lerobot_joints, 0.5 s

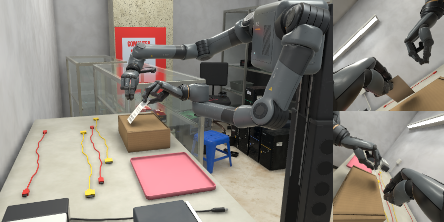R joints 46 48 -40 76 120 -60 -69, 635 -124 162, 7 42 -90, 17 89 43, 0, tips 16 41 123, 24 52 125, 6 50 124, -13 41 61. L joints 17 10 -58 86 -74 -75 94, 565 -12 168, 79 21 -57, -55 -15 -82, 0, tips 17 -40 122, 24 -52 124, 6 -53 124, -13 -42 57. Torso joints 760. Base. Camera 528 1137 419, -3 -97 -25, -100 4 0
{"right_j1.pos": 45.8, "right_j2.pos": 48.4, "right_j3.pos": -39.7, "right_j4.pos": 76.2, "right_j5.pos": 119.9, "right_j6.pos": -59.7, "right_j7.pos": -68.6, "right_grip.pos": 0, "right_thumb_x.pos": 16.5, "right_thumb_y.pos": 40.8, "right_thumb_z.pos": 123.3, "right_index_x.pos": 23.9, "right_index_y.pos": 52.0, "right_index_z.pos": 124.6, "right_middle_x.pos": 5.6, "right_middle_y.pos": 49.7, "right_middle_z.pos": 124.3, "right_ring_x.pos": -13.3, "right_ring_y.pos": 41.5, "right_ring_z.pos": 60.8, "left_j1.pos": 16.8, "left_j2.pos": 9.6, "left_j3.pos": -57.6, "left_j4.pos": 86.3, "left_j5.pos": -74.1, "left_j6.pos": -75.1, "left_j7.pos": 94.1, "left_grip.pos": 0, "left_thumb_x.pos": 16.6, "left_thumb_y.pos": -39.9, "left_thumb_z.pos": 122.3, "left_index_x.pos": 23.9, "left_index_y.pos": -51.8, "left_index_z.pos": 124.5, "left_middle_x.pos": 5.6, "left_middle_y.pos": -53.1, "left_middle_z.pos": 123.6, "left_ring_x.pos": -13.5, "left_ring_y.pos": -42.2, "left_ring_z.pos": 56.7, "t1.pos": 759.6, "forward.pos": 0.0, "left.pos": 0.0, "turn_left.pos": 0.0}

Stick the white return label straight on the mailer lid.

{"right_j1.pos": 45.6, "right_j2.pos": 46.6, "right_j3.pos": -43.8, "right_j4.pos": 81.2, "right_j5.pos": 117.1, "right_j6.pos": -53.0, "right_j7.pos": -64.7, "right_grip.pos": 0, "right_thumb_x.pos": 17.5, "right_thumb_y.pos": 44.7, "right_thumb_z.pos": 122.2, "right_index_x.pos": 23.9, "right_index_y.pos": 49.0, "right_index_z.pos": 123.7, "right_middle_x.pos": 5.6, "right_middle_y.pos": 49.2, "right_middle_z.pos": 124.1, "right_ring_x.pos": -13.2, "right_ring_y.pos": 41.5, "right_ring_z.pos": 60.8, "left_j1.pos": 15.0, "left_j2.pos": 9.3, "left_j3.pos": -60.2, "left_j4.pos": 80.7, "left_j5.pos": -77.4, "left_j6.pos": -76.1, "left_j7.pos": 101.0, "left_grip.pos": 0, "left_thumb_x.pos": 17.9, "left_thumb_y.pos": -49.7, "left_thumb_z.pos": 119.0, "left_index_x.pos": 23.3, "left_index_y.pos": -45.1, "left_index_z.pos": 121.9, "left_middle_x.pos": 5.6, "left_middle_y.pos": -49.0, "left_middle_z.pos": 121.2, "left_ring_x.pos": -13.3, "left_ring_y.pos": -41.4, "left_ring_z.pos": 57.1, "t1.pos": 759.2, "forward.pos": 0.1, "left.pos": 0.0, "turn_left.pos": 0.0}
